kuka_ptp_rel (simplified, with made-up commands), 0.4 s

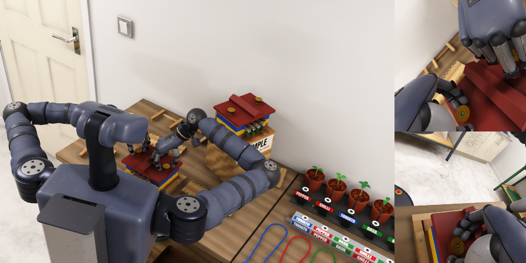R joints 84 37 -77 103 116 -76 -51, 428 -51 108, 0 0 -100, -44 90 0, 31, tips 15 23 124, 24 70 125, 6 70 125, -10 40 66, -21 39 59. L joints 92 46 -86 123 68 -67 47, 476 77 108, 0 0 -100, -82 58 1, 31, tips 15 -23 125, 24 -70 126, 7 -70 126, -9 -40 66, -22 -39 60. Torso joints 624. Base. Camera -672 -394 1153, 78 17 -61, 26 -96 7

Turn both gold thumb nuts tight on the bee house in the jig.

R: PTP_REL {A1 -0.13, A2 -8.02, A3 0.17, A4 -9.58, A5 4.81, A6 -15.28, A7 -22.84}
R: GRIP(31.7)
L: PTP_REL {A1 -1.97, A2 -2.51, A3 1.90, A4 1.70, A5 -5.77, A6 -7.99, A7 11.97}
L: GRIP(15.8)
L: SET_thumb({thumb_x 0.0, thumb_y -7.3, thumb_z 0.0})
L: SET_index({index_x -0.5, index_y 7.3, index_z -0.5})
L: SET_middle({middle_x 0.0, middle_y 9.0, middle_z -0.5})
SET_torso({t1 2.2})
